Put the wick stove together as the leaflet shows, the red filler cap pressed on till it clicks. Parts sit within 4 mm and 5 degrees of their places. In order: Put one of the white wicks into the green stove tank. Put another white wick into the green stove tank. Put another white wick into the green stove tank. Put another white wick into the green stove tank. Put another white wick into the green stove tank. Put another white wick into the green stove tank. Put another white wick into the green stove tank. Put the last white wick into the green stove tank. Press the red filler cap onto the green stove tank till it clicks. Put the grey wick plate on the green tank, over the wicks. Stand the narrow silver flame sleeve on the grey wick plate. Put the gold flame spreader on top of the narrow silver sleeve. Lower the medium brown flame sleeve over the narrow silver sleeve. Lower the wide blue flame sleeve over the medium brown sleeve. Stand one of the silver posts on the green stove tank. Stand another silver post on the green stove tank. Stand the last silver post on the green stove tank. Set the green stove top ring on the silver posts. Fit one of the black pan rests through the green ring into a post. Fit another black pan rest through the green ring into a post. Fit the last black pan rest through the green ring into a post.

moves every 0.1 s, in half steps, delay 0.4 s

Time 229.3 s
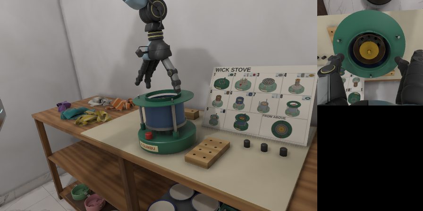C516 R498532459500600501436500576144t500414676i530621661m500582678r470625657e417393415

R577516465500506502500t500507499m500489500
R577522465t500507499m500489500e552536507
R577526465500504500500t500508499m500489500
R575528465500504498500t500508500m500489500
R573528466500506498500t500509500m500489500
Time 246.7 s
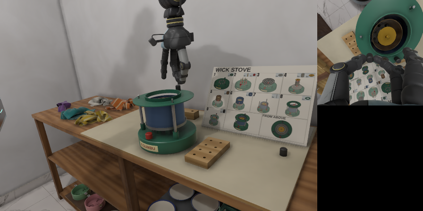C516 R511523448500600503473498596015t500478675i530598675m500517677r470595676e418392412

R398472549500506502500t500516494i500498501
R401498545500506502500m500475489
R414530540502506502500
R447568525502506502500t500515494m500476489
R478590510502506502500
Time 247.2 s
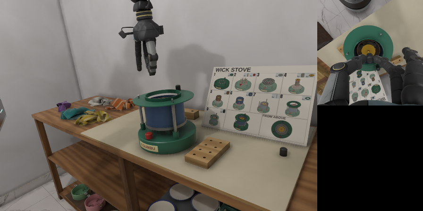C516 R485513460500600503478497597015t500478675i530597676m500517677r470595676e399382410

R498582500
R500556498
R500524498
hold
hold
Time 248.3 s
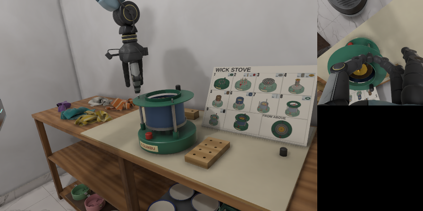C516 R473532465499600504482496598016t500478675i530595677m500517677r470595676e401386416

R500516500
R500518500
R500514500
R500508500
hold
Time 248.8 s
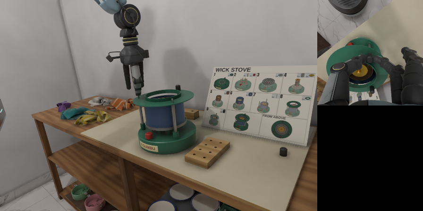C516 R473536465499600503483497598016t500478675i530595677m500517677r470595676e403387418

hold
hold
Rt500508498m500488496
Rt500500499m500499500
Rt500499500m500501500
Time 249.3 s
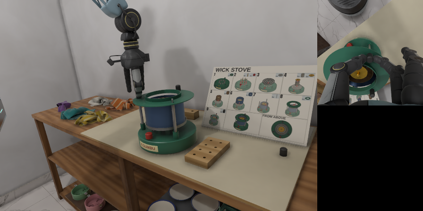C516 R473538465499600503482497598016t500478675i530595677m500517677r470595676e404388419

hold
Rt500499500
Rm500500499
Rt500495500i500502499m500505500r500502499
Rt500492500i500515491m500509500r500515492
Rt500494500i500517491r500520489
Rt500498500i500516490m500504500r500519488
R500492500i500515489r500514490
R500474500i500512491r500510492
R500444500i500509493r500507494e471480483
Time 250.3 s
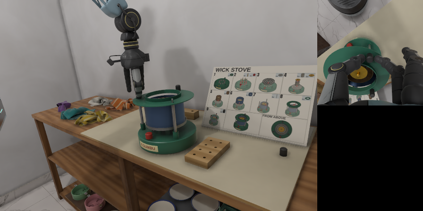C516 R473538465499600503482497598031t500471675i530603672m500526678r470603672e404388419

R500412498500498498500i500504496
R518406489498496498500
R554424473498496498500i500501499r500501499
R587462458498496498500i500505496
R602498449i500505496
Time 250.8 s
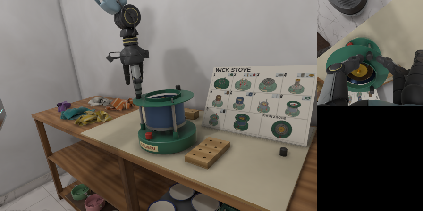C516 R473531465500600503482496598034t500470676i530624658m500528678r470623658e399384415

R605522446
R605532446500498498500
R605536447501496496500e569538510
R603534447
R603534447499496496500
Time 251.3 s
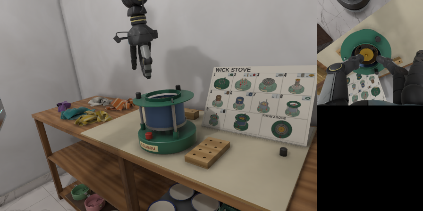C516 R490519456501600503479497598034t500470676i530625657m500528678r470624657e406386411

R605536447
R603536447501496496500
R603534447
R603534447501498496500
R603534447501498496500e573558491
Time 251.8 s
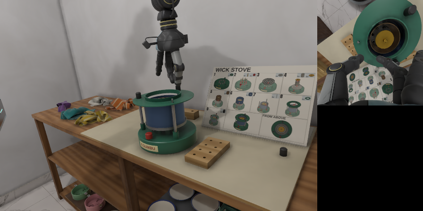C516 R517528443503600502476498597034t500470676i530623658m500528678r470624657e425396412

R604536449501496496500
R603534447501496496500
R603534447
R603534447501498496500
R602536449501496496500
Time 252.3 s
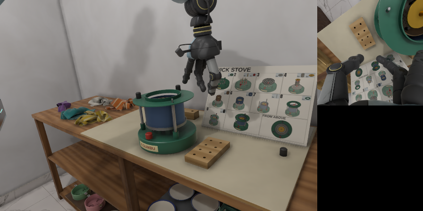C516 R543536430504600503474498596034t500470676i530623658m500528678r470624657e444411409

R602536449501496496500
R602542449
R598550450501498494500
R585568456501496494500
R567586465501496494500e548608480
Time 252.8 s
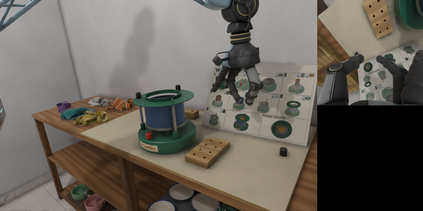C516 R570545417505600503470499596034t500470675i530623658m500528678r470624657e463431401

R544604479501496496500
R519614493499496496500
R504600501
R498572502501498496500
R500540502501498496500
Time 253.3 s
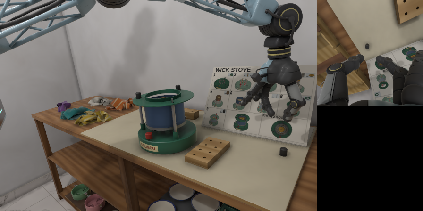C516 R591562406507600504468499595034t500470676i530623658m500528678r470624657e477460394

R498518500
R500502502
hold
hold
R500512500
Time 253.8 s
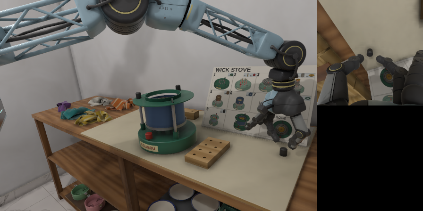C516 R593581405509600504466500594034t500470676i530623658m500528678r470624657e479469394

R500526502
R498534502
R500530500
R500518500
R500508500
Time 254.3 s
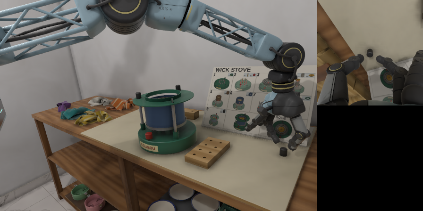C516 R593582405509600504466500594034t500470675i530623658m500528678r470624657e480470394

R500500500
hold
hold
Rt500503500m500497500
Rt500506500m500494500
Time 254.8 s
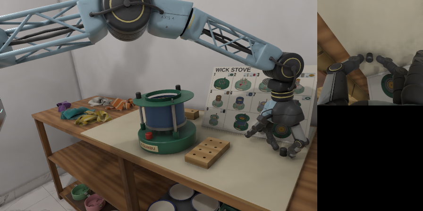C516 R593588406509600503466500594034t500470676i530623658m500528678r470624657e480473394

Rt500509500m500491500
Rt500502500i500501499m500497499r500500501
Rt500509497i500498501m500487495r500497503
Rt500517494i500495504m500475490r500493506
Rt500522491i500493506m500469486r500493506
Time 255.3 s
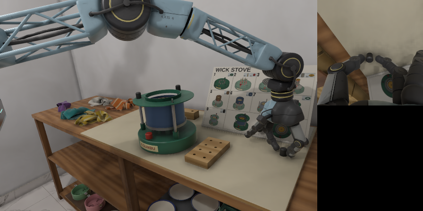C516 R592588405509599504466500594027t500474675i530623658m500524678r470624657e480473394

Ri500494504r500492506
R500490500500502500500i500495503m500470486r500492506
R500474500500506500500i500496503r500492506
R498450502500514500500i500492505r500492505
R491430503500526500500r500492505
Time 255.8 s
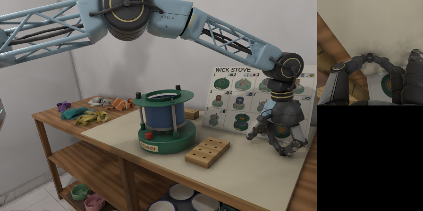C516 R592588405509600504466500594015t500479675i530614666m500518676r470618662e480473394

R476422508502534500500i500497502r500492505
R452422516502536500500i500496502r500492505
R429428524500534500500e449386548
R413432531500532502500i500498501r500497501e438386554
R403438534500532502500i500497501
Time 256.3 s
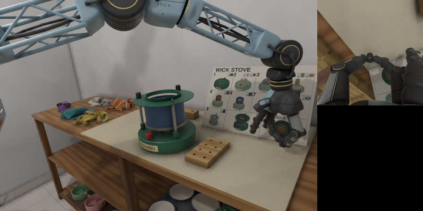C516 R591575406510599503482499598015t500479675i530605672m500517676r470605672e477461396

R399442533500534502500r500499500
R396444534500536502500i500497501r500497501
R396446536500536502500i500496501r500496502
R398446535500536502500
R398446535500536502500
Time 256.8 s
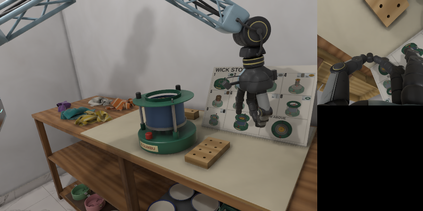C516 R569559413511599501511498599015t500479675i530599675m500517676r470599675e461432408

R398444535500536502500e413434543
R396446536500536502500e409438541
R398446537500536502500e409442535
R398446535500534502500e408444528
R398446535500532502500e407446522
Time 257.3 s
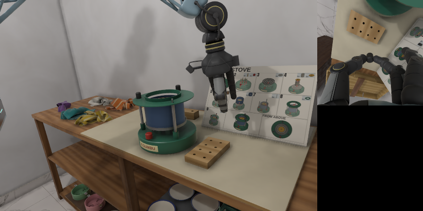C516 R543545422511599498542497591015t500479675i530595676m500517676r470595677e440411418

R396448536500530502500e405450518
R407458532500532502500
R426474526500536502500
R452496518500532502500
R478520510500520502500
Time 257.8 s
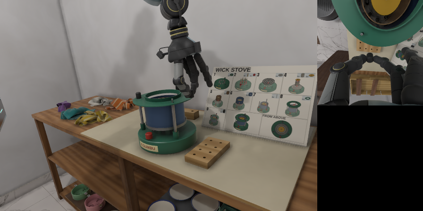C516 R520533429511599496565496576015t500479675i530595676m500517676r470595677e420399423

R493530503498510502500
hold
R500506500
hold
hold
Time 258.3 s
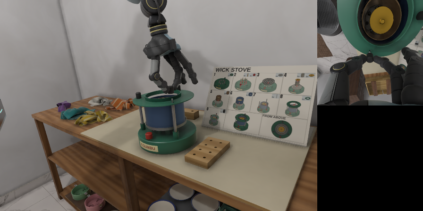C516 R506532434509599494582496557015t500479675i530595676m500517676r470595677e407394428

R504504501
R504510499500500502500
R504514499
R502514498
R500514500
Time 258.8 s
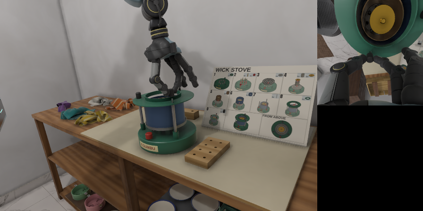C516 R506532434509599494582496557015t500479675i530595676m500517676r470595677e407394428

R498516500
R500518500
R500516500
hold
hold
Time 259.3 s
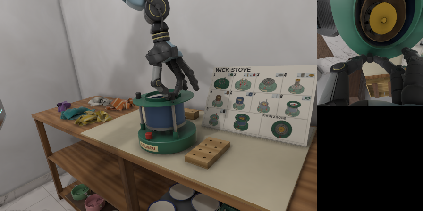C516 R506536434508599493582497557015t500479675i530595676m500517676r470595677e410396429

hold
Rt500515494i500500501m500477490
Rt500505498i500500501m500492497
Rt500499500i500499500m500500501
Rm500501500
R500502500t500499500i500500499
Rm500500499
Rt500497500i500503499m500503500r500502499
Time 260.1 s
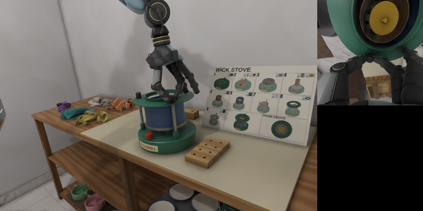C516 R506538434508599493582497557018t500477675i530594676m500519677r470595677e411397430

Rt500492500i500511495m500508500r500511494
Rt500488501i500519490m500512501r500517491
Rt500487501i500520488m500513501r500522486
Rt500490501i500517488m500510501r500516489
Rt500494500i500511492r500512491
Ri500506495m500503500r500507494
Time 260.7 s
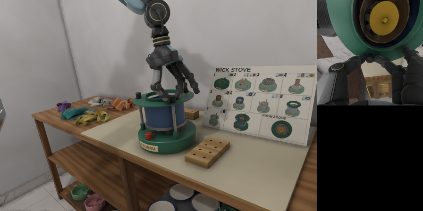C516 R506539434508599493582497557029t500472675i530602673m500525677r470601673e411397430

Ri500503497
R500496500i500502498r500503497
R500482500
R498464498
R491440494502500502500
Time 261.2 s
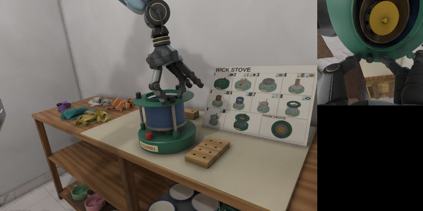C516 R506539434508599493582497557052t500461676i530623659m500537678r470622659e411397430

R477420490r500504496e459462468
R457412480503500505500e443450453
R436416470505500507500r500504496e438444438
R427420465506500509500e436444426
R429426465506500509500e440450426
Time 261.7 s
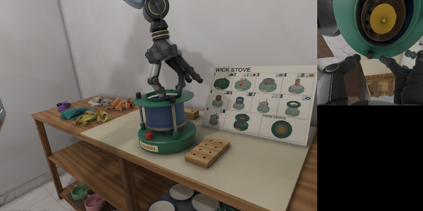C516 R505532434508600494582497557053t500461676i530624657m500537678r470622660e408394427

R444442474505500509500
R462462483
R483484493
hold
R500500500500500502500
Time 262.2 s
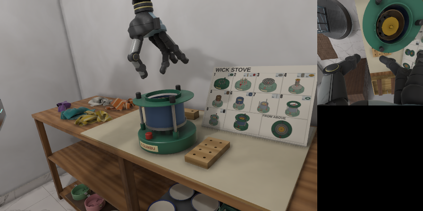C516 R489510426503600499582498557053t500461676i530624657m500537678r470622660e390379408

hold
hold
hold
hold
hold
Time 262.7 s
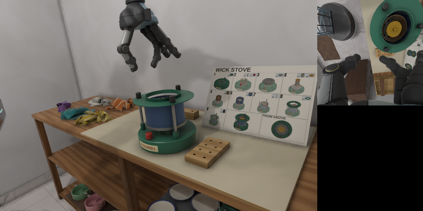C516 R486506425501600500582500557053t500461676i530624657m500537678r470622660e388378406

hold
hold
hold
hold
hold
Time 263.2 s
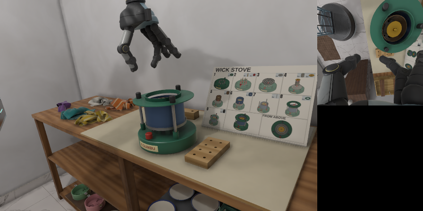C516 R486506424500600500582500557053t500461676i530624657m500537678r470622660e388378406

hold
hold
hold
hold
hold
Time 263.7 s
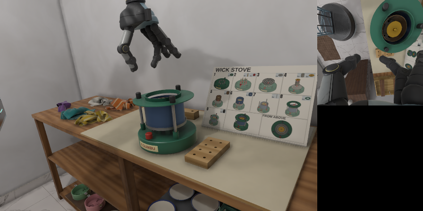C516 R486506424500600500582500557053t500461676i530624657m500537678r470622660e388378406

done
